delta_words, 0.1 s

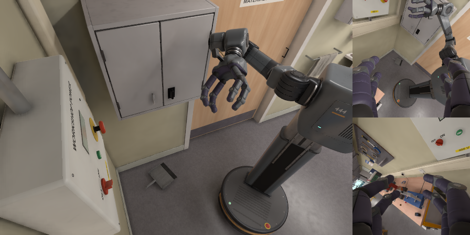R 148 421 420, -30 31 -90, -62 65 43, 70, tips 22 -50 176, 22 39 176, -22 39 176, -22 -39 176. L 501 400 167, -50 58 64, 53 -38 76, 151, tips 22 88 176, 22 -88 176, -22 -88 176, -22 88 176. Camera 2017, 2 76 65, 100 -2 0

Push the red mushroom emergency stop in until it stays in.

R left 20 down 14 near 13 tipnear 5 cw 4 tipright 6 close 20t500512500i500488500m500488500r500512500 L right 1
